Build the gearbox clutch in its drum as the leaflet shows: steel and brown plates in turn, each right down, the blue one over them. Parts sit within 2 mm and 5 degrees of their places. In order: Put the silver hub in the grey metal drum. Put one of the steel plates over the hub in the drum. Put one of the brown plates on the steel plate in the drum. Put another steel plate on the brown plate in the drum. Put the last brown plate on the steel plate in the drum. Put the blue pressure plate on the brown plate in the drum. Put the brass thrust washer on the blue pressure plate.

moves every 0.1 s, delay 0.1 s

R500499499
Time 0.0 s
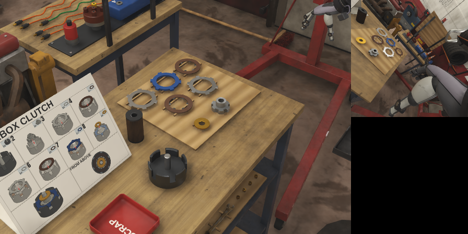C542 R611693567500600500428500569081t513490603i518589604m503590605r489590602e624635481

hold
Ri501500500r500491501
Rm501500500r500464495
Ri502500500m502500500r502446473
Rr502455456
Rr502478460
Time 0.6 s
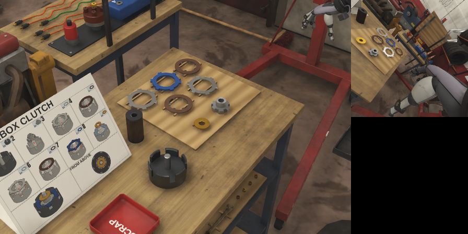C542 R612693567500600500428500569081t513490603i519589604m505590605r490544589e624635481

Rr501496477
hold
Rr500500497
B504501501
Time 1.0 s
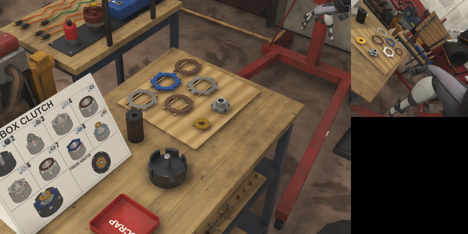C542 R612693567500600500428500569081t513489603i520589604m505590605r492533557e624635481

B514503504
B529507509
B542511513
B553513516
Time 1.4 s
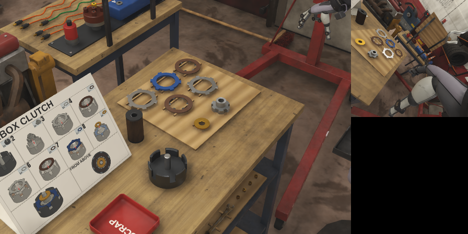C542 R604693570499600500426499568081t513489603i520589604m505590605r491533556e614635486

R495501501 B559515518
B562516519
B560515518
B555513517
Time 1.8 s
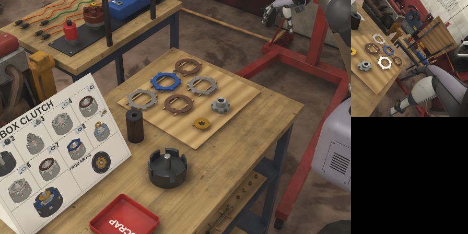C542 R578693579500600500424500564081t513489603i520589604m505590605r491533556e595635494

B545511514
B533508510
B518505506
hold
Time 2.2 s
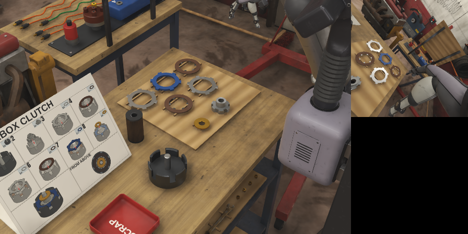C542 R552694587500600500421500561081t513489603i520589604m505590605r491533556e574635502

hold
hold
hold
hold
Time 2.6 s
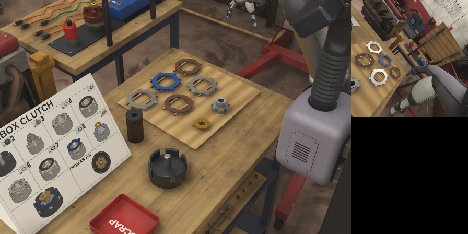C542 R553693586500600500421500561081t513489603i520589604m505590605r491533556e574635502

hold
hold
hold
R498506496t500508501i500489501m500492500
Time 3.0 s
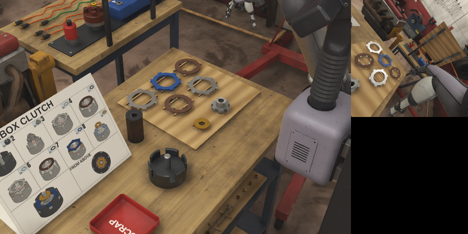C542 R553693587500600500421500561081t513489603i520589604m505590605r491533556e574635502

R496515493500499500500t500512501i500485501m500488500e505497499
R493529488500498500500t500512501i500487500m500488500e509495500
R490540483501496501500t500512500i500489500m500488500e509495501
R488551478501494501500t500511500i500495500m500489500e506497505
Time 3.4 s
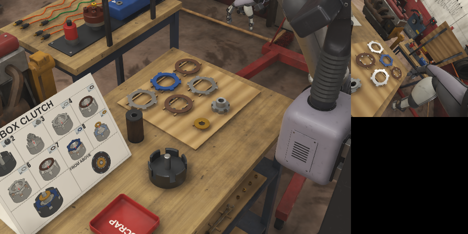C542 R551699584500600500420500560063t513501605i520574605m505578605r491533556e576634502

R486559475501492501500t500506500i500495500m500495500e504499510
R485563474501492501500t500501500i501500500e503500518
R485565474501492501500t500507500i500495500m500497500r500501499e502503526
R485566474501492501500t500502500i500499500m500498500r500501500e496507531
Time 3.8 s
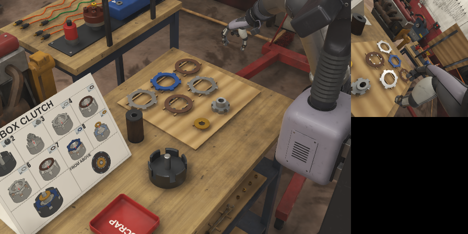C542 R547716578498600501416498554049t513509605i520569605m505571605r491533556e577634505

R486566475500492501500t500508499i499496499m500496499r500500499e487514532
R487564476500493501500t500499500i500501500m500499500r500500501e475522529
R488560478501494501500t500498500
R489552482501496500500
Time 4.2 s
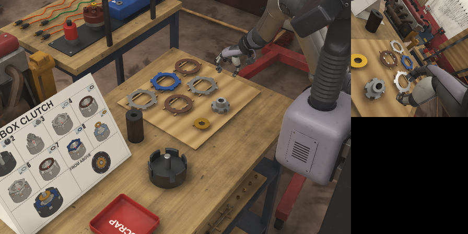C542 R542740569497600501411497546041t513513604i520567605m505568605r491534555e570640516

R491544485e477524519
R494531490e487517517
R497521493e492512513
Re495508506
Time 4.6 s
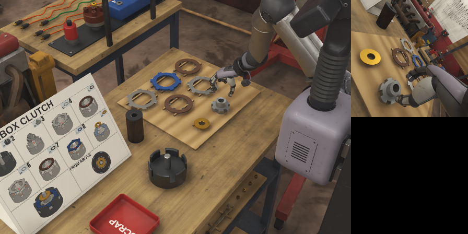C542 R539754565497600501410497543045t513511604i520568605m505568605r491534556e564647522

R500504498
hold
hold
hold
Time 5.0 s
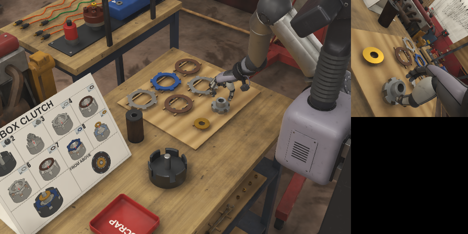C542 R539756564497600501410497543045t513511604i520568605m505568605r491534556e563648522

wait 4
R499499498
hold
hold
hold
R500499499
hold
hold
R500505499500499501500
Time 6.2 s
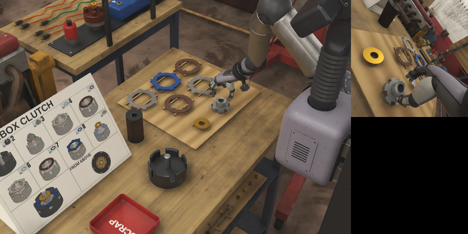C542 R539756564497600501410497543045t513511604i520568605m505568605r491534556e563647522

R500510500
R500515500
R501516500
R501513499
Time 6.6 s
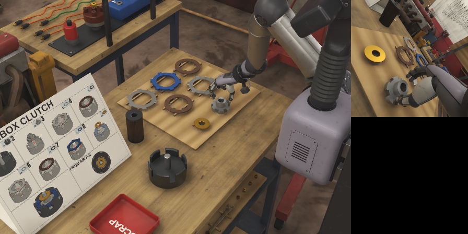C542 R539760564496600501409496542045t513511604i520568605m505568605r491534556e561651524

R501510499
hold
R499502500
hold
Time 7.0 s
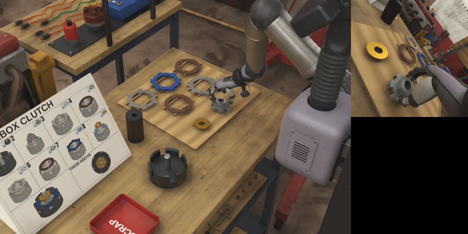C542 R539763564496600501409496542045t513511604i520568605m505568605r491534556e560653525

hold
hold
Rt500504500i500496500m500496500
Rt500505500i500495500m500495500
Rt500505500i500495500m500495500
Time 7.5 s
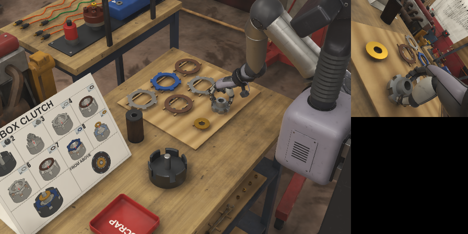C542 R539763564496600501409496542040t513513605i520565605m505565605r491534556e560653525

Rt500504500i500495500m500495500
Rt500504500i500495500m500495500
Rt500504500i500495500m500495500
Rt500501500i500499500m500499500
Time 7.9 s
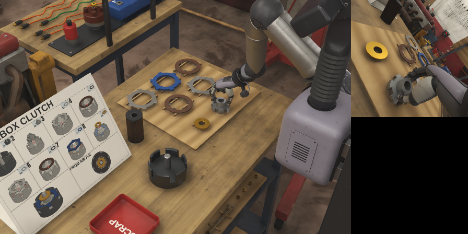C542 R539763564496600501409496542032t513516605i520561606m505560606r491534556e560653525

Rt501511498i499495499m500495498r500500498
Rt502522494i499490497m500491496
Rt503529491i498486496m500487495r500500497
Rt502527491
Rt502528490i498485496m499486495r500500498
Rr500500498
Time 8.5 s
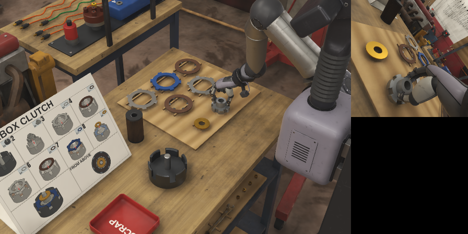C542 R539763564496600501409496542028t513519604i520560605m505559605r491534553e559653525

Rr500500498
Rm500486495r500500498
hold
Rr500500498
R499496498
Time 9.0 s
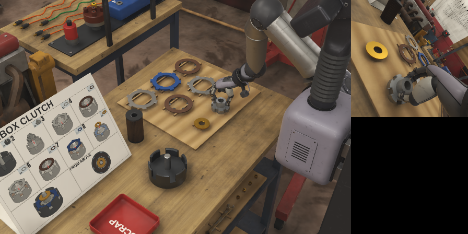C542 R539763564496600501409496542028t513519604i520560605m504559605r491534550e559653525

R499490497
R495485491500499500500r500501498
R490481481500498500500e513481487
R481479468500494500500e514478481
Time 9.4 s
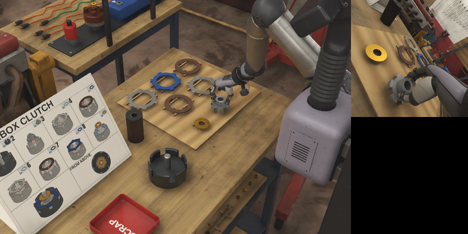C542 R538760563496600501409496542028t513519604i520560605m505559605r491535548e561651524

R474477457500490500500e519475481
R470476449500485500500r500501499e518476477
R467476445500482500500e517479476
R467477443500480500500e518482482
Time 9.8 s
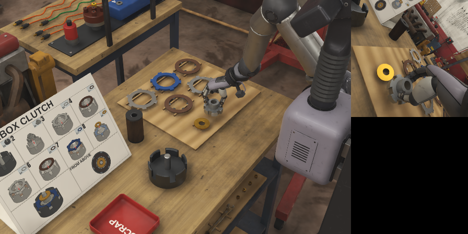C542 R529752547496600501404496529028t513519604i520560605m505559605r491536547e567642515

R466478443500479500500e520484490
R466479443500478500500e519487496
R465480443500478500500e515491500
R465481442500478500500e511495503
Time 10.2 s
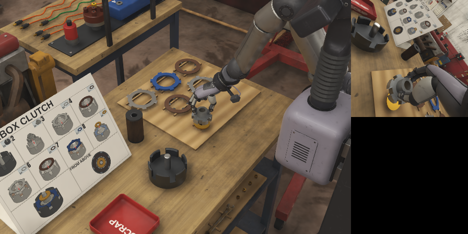C542 R518745529497600500400497505028t513519604i520560605m505559605r491536547e572637512

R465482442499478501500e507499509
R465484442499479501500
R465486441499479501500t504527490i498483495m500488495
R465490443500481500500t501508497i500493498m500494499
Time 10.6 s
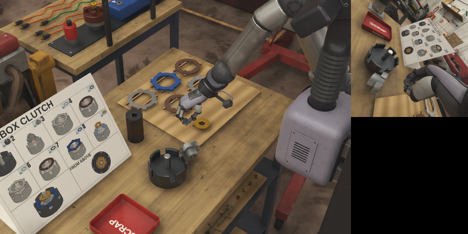C542 R506740510496600499402496480000t514542597i518548602m504546600r491536547e574638515

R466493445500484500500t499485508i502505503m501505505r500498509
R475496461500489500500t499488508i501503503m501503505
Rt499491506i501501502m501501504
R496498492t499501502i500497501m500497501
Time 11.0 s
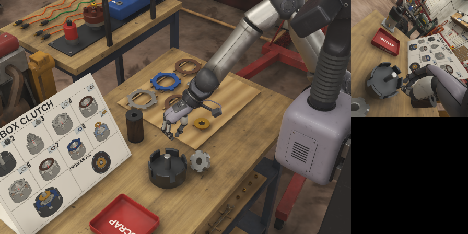C542 R497739496497600499406497467006t513532604i520551605m505549605r491534554e570641520

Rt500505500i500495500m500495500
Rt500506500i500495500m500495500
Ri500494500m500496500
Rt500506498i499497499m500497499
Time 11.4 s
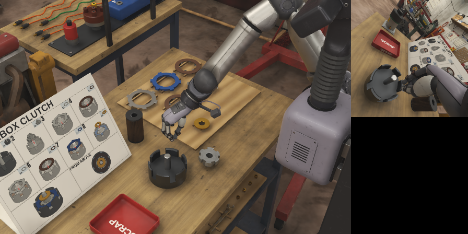C542 R497738495497600499406496466000t513535605i520545606m506544606r491534556e569642521

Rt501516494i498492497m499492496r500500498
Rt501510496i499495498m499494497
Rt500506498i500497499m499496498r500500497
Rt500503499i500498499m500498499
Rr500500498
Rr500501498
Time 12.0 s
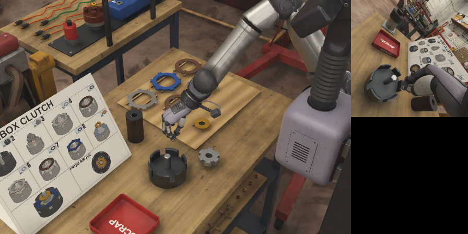C542 R497738495497600499406496466000t513537604i520544605m505543605r491534552e569642521

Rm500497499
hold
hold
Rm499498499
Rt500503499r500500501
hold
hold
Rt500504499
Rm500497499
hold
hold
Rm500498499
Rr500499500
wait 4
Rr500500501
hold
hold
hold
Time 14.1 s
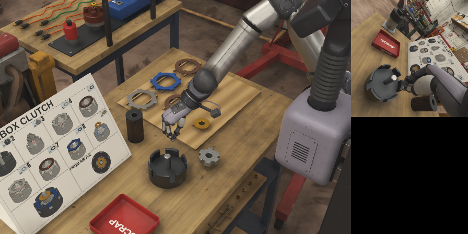C542 R497738495497600499406496466000t513537605i520544605m505542606r491534553e569642521

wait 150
R501501500498502499500t500498500i500503501m501503500
R504502501496504498500t499480503i502518504m501521503r500500501
R507504502492507497500t499462501i501532502m501535501r500500502
R510506504489509496500t500460499i500533500m500535500r500500503
R513508505485512496500
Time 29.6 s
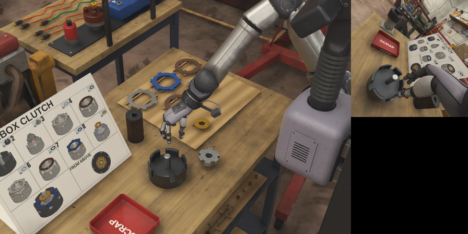C542 R498739495499600493404497471040t512513608i522566609m506567608r491534554e570643522

R515509506483514496500i498514497m499513497
R517510507481515496500
R517510507481515497500
R517511507481515498500
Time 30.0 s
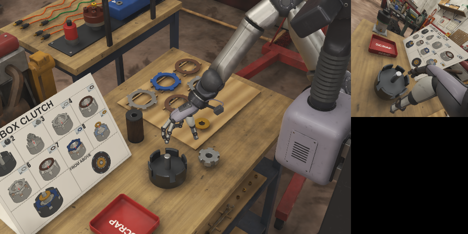C542 R503742497501597474401497486078t513494605i520584606m505584605r491534556e571644527

R517511507481515498500
R518511506480515499500
R518511506480516500500
R518511506481516501500
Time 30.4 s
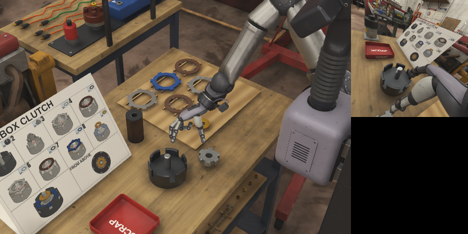C542 R509746499495587451400498506079t513493604i520585605m505585605r491534556e573648535

R518511506481516502500
R518511506481515503500
R519512506481515504500
R519512506481515505500
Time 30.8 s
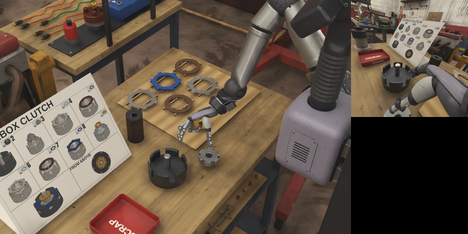C542 R515749501482574435403498524079t513493604i520585605m505585605r491534556e575654543

R519512505481516505500
R518512505482516506500e506534528
R519512504482516507500
R519512505483516508500
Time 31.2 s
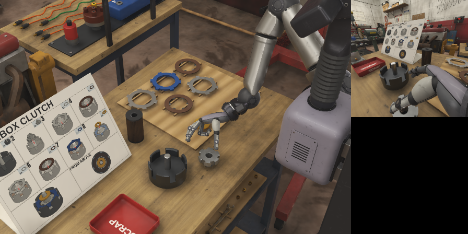C542 R521753502465558426409499542080t513493604i520585605m505585605r491534556e577664553

R519512504483515509500
R518512504484515509500
R517511503485514509500
R515510502487513509500
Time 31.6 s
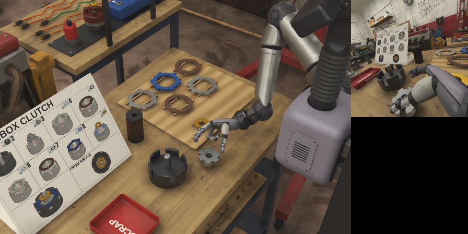C542 R526756504448539424418500557080t513493604i520585605m505585605r491534556e581679561

R512508502489511508500
R509506501492508506500
R505503500495505504500
hold
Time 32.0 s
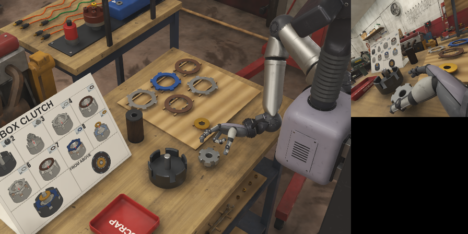C542 R529758505438528427424500565080t513493604i520585605m505585605r491534556e583689564

R501500499
R500500499
hold
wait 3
R498506497
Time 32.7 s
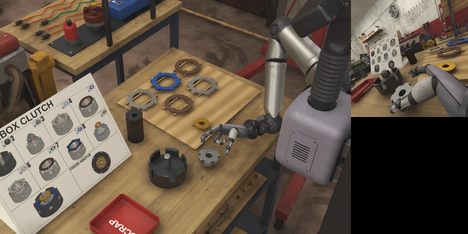C542 R529758505436526427425500566080t513493604i520585605m505585605r491534556e584691565

R496512494
R494518492
R494519491
R494515492
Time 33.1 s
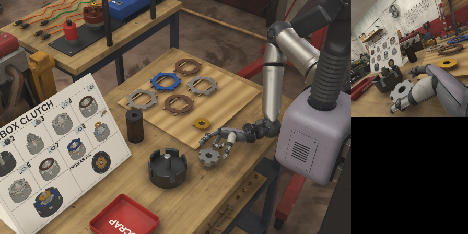C542 R528762503437526427425500566080t513493604i520585605m505585605r491534556e582694564

R495510493
hold
R498502497
hold
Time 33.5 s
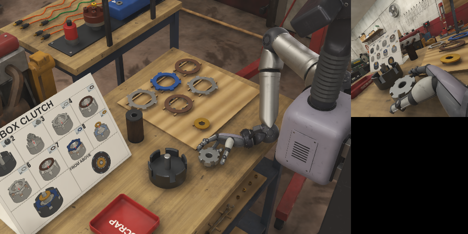C542 R527765502436526427425500566080t513493604i520585605m505585605r491534556e579699563

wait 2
Rt500505500i500495500m500494500
hold
Ri500495500
Rt500504500i500496500m500495500
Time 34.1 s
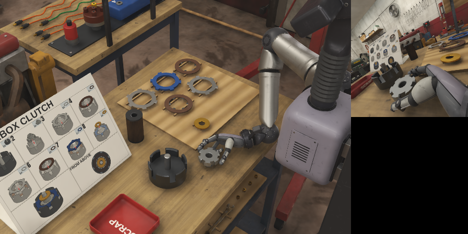C542 R527766501436526427425500566070t513498605i520580605m505580605r491534556e579699563

Rt500504500i500495500m500495500
Rt500505500i500495500m500495500
Rt500501500i501500500m500499500
Rt500512501i500496501m500495500r500500499
Rt501524499i499490500m500490499r500500497
Rt501531497i499485500m500486498
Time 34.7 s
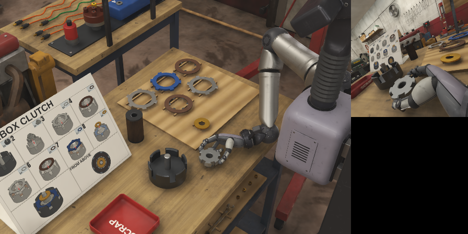C542 R527766501436526427425500566064t513501605i520577606m505577605r491534555e579699563

Rm500485498
Rt502530497i499484500m500484498r500500498
Rr500500498
Rr500500498
Rt502530496r500500498
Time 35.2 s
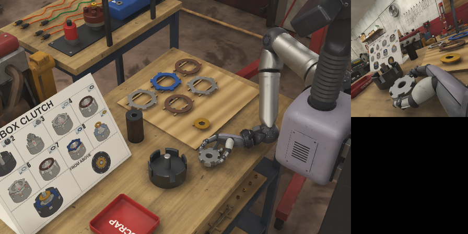C542 R527766502436526427425500566062t513502605i520576606m505576605r491534551e579699563

hold
Rr500501498
Re518508507
Re533516511
Rr500501498e547522514
Re550526510
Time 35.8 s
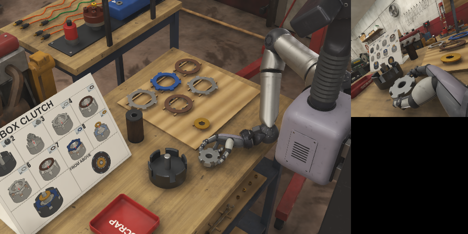C542 R527766501436526427425500566061t513502605i520577606m505576605r491535549e587703566

R500499500500500500500e551526507
Re549526503
Re545524500
Re541523497
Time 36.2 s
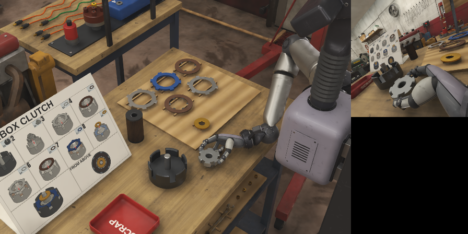C542 R527766501436526427425500566061t513502605i520577606m505576605r491536547e603712567

Re538523494
Re535522492
Re532520491
R500498500e527517491
